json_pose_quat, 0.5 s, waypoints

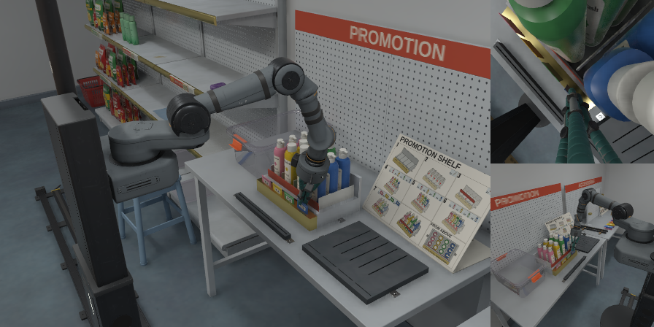R 585 -74 71, 2 35 -94, 100 -1 2, 6. Base. Camera -268 -1207 944, 43 78 -45, 86 -51 -5
{"arm": {"position": [0.585, -0.074, 0.071], "rotation": [0.116, -0.697, -0.695, -0.132], "gripper": 0.006}, "base": [0.000, 0.000, 0.000]}

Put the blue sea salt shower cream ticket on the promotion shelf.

{"arm": {"position": [0.587, -0.069, 0.061], "rotation": [0.083, -0.702, -0.700, -0.100], "gripper": 0.000}}
